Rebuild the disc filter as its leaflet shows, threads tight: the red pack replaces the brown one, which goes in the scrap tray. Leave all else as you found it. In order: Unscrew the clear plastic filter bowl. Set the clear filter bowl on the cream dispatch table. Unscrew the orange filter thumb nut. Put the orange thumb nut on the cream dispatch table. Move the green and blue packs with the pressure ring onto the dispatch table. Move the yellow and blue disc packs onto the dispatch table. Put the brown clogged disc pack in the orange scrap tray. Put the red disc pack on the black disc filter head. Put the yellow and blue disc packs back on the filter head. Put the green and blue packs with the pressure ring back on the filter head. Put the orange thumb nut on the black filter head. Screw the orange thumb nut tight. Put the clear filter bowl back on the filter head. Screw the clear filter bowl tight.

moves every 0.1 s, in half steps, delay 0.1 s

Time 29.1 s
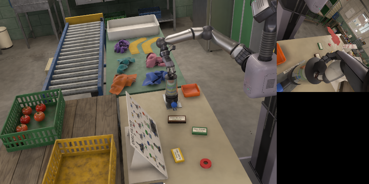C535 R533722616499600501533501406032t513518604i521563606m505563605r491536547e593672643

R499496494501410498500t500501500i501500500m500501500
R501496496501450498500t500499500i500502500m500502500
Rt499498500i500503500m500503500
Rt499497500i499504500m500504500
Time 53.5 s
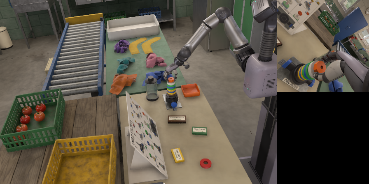C535 R533732615501600500400501496033t513517605i520562605m505562605r491535551e610638623

R500500500500408500500
R500500500500398500500
R502498501499386502500t499506499
R502498504497374500500
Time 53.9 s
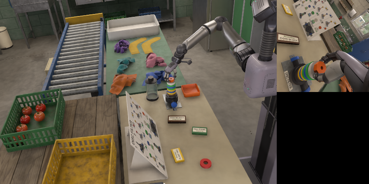C535 R533732615501600501415501447033t512516604i520561605m505561605r491535550e616662654

R502498504497362500500
R500498503497354500500t499507499r500500499
R500498500494350501500t498505499m500496499
R498498499494350501500
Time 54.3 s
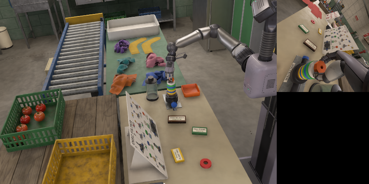C535 R533732616500600503474503403032t513518604i521562605m505563605r491535550e609674656

R500498497496350499500i499495499m500495499
R500498497497348497500r500501500
R501498496498348499500t498505499m500494499r500501499
R501498496498372496500t499503500i500498500m500497500
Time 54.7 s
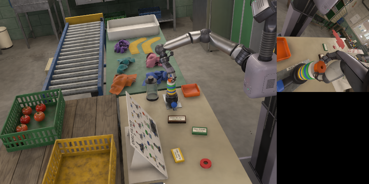C535 R533732616499600501554501416032t513518604i520562605m505563605r491535549e592676643

R501498496500414497500t501500500i500501500m500501500r500499500
Rt500499500i500502500m500502500
Rt500498500i500503500m500504500
Rt499497500i500504500m500504500
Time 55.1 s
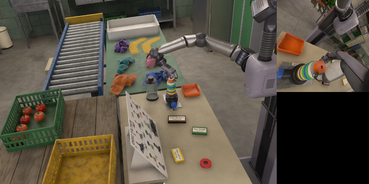C535 R533732616500600500586500449035t514516605i520563605m505564605r491535549e583677633

R503498497500498500500t499495500i500504500m500504500r500500502
Rt499496500r500499504
R501498498r500499505
hold
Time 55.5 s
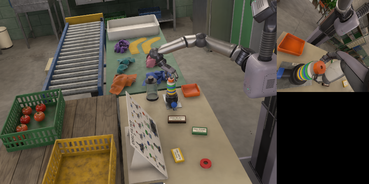C535 R533732616500600500587500451043t513512605i521567605m505568606r491534551e583677632

Rr500500502
R501498498500524500500r500500501
R501498498500568500500i499500500
R503498500500610500500r500500501e558498575
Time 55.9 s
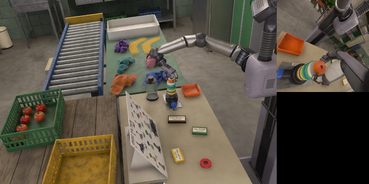C535 R533732616500600500584500445045t513511605i520568605m505568606r491533555e583677632

R504498501500636500500
R504496498498646499500
R503496497498650499500
R502496494497652500500
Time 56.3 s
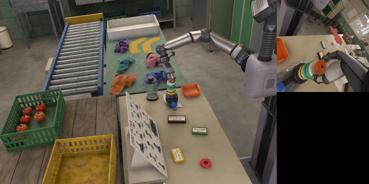C535 R533733616499600501536501407045t513511605i520568605m505568606r491534555e594676645

R502498494497652500500
R502498494496648502500
R502496491495640503500e578472527
R500496487495630503500e550420486
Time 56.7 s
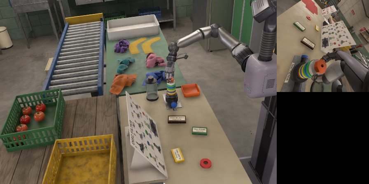C535 R533733617501600503446503416045t513511605i520568605m505569606r491534555e611674657

R498494490495614503500e521376445
R500494497497600503500e496344399
R502496501499592502500
R503496503499588502500
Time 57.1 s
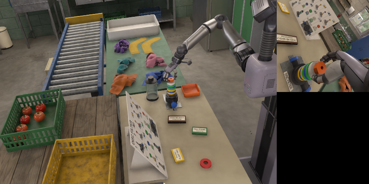C535 R533733615501600501409501458045t513511605i520568605m505569606r491534555e616658651

R502496501499584502500
R501494498499582502500
R497494497500584503500
R498496499500602503500
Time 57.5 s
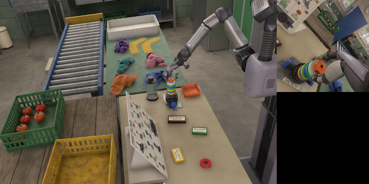C535 R533732616501600500400501510045t513511605i520568605m505569606r491534555e609636617

R497496497500622503500e469520313
R498496496500638503500
R499496494502646501500
R502500494500648500500e456548434
